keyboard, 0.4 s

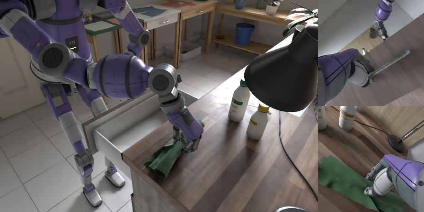R 76 476 452, -14 98 10, 81 17 -56, 15, tips 13 23 125, 24 52 126, 2 53 127, -10 43 56. L -108 619 867, 59 58 -57, -42 82 40, 0, tips 15 -40 123, 22 -53 125, 5 -52 123, -10 -43 56. Base. Camera 675, 0 59 81, 100 0 0

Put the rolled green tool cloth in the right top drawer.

R> a5 r32 w4 x15
